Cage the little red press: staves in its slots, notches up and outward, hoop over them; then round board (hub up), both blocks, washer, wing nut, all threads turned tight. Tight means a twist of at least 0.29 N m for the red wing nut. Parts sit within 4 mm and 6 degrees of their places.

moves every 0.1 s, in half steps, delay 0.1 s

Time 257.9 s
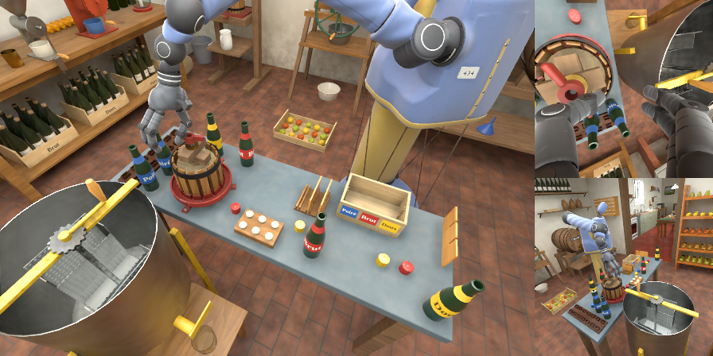C548 R426629410478593471444464426061t500458676i515541678m485542678e515529521

R584498551498476501500t500498501e528486569
R599500500500476500500
R583500446500474500500t500498501
R543502411499474498500
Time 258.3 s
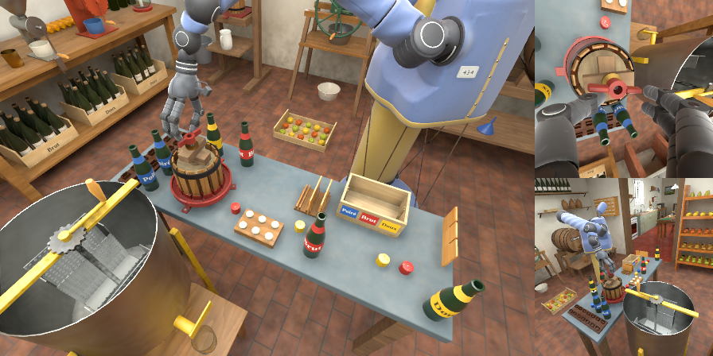C548 R440629420483593466460462417061t500458677i515541678m485542678e522524536

R486502406501476497500
R444502432499476498500
R421500483500476500500t500502499
R426496538498476501500t500501499
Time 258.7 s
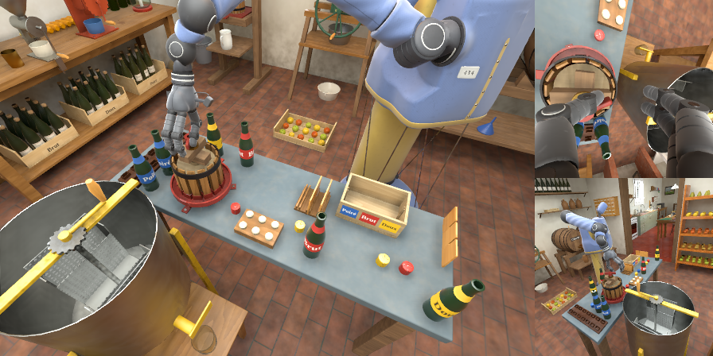C548 R439630403491593464476463410063t500456677i515541678m485542678e516527521

R461496582496476501500
R510498598499476503500e518486551
R566496580499476503500e529476564
R595496535498476501500t500497500
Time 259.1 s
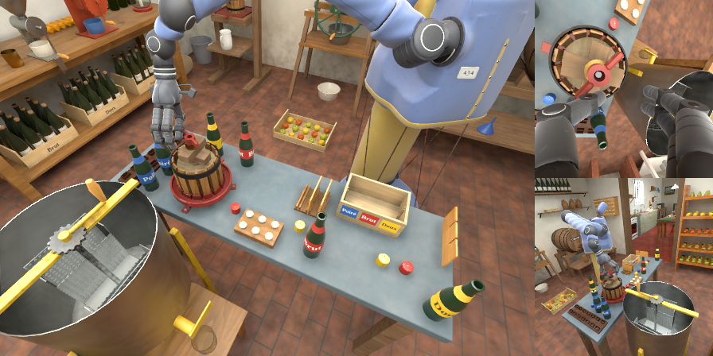C548 R431630415497593463493463407060t500459676i515541678m485542678e518525523

R596498478500476500500
R568502432502474499500
R518504406501474497500
R467502416501476497500
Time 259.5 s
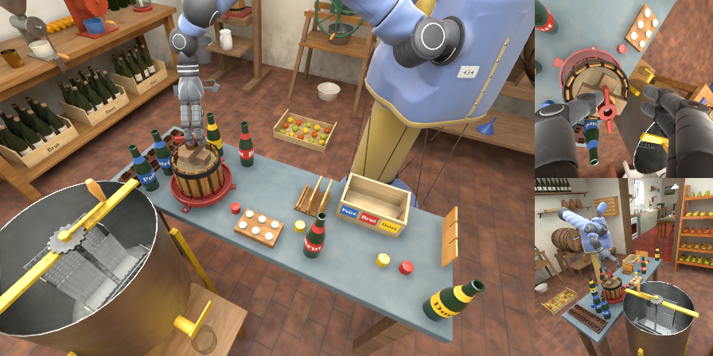C548 R450630413503593463511462408064t500455676i515541678m485542678e522521528

R430500458499476498500t500502500
R417500510498476501500t500501501
R437498564498476501500
R480498595498476501500t500499501
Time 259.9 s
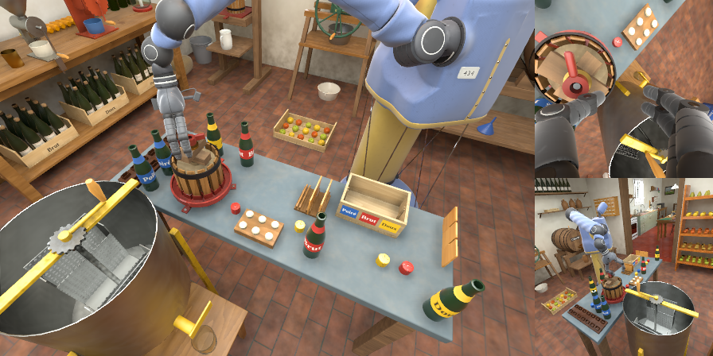C548 R438631404511593465527463411061t500458676i515541678m485542678e516523509

R535494596496476501500
R578494565498476501500t500498500e527468550
R599496512501476502500t500498500
R588500459502476499500
